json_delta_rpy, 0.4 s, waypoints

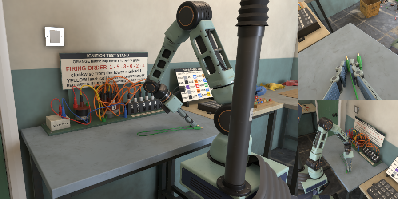R 336 -133 23, -28 -66 -70, -92 39 0, 11. Base. Camera -398 655 387, 79 -57 -23, -58 -81 2

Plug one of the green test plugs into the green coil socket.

{"arm": {"position": {"x": 7.6, "y": 10.3, "z": 29.4}, "rotation": {"roll": 2.3, "pitch": -2.3, "yaw": -0.5}, "grip": 0.00}}
